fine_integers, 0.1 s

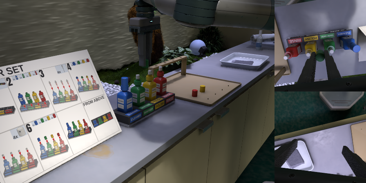R 481 -260 309, 0 0 -100, 14 99 0, 128. L 485 550 200, 0 -1 -100, -24 97 -1, 23. Base. Camera -354 1265 458, 74 -60 -32, -63 -78 1
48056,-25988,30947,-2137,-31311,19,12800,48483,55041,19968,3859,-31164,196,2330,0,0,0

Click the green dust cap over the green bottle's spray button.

48062,-26000,30940,-2136,-31306,12,12800,48281,58577,20124,3833,-31168,3,30,-15,12,2
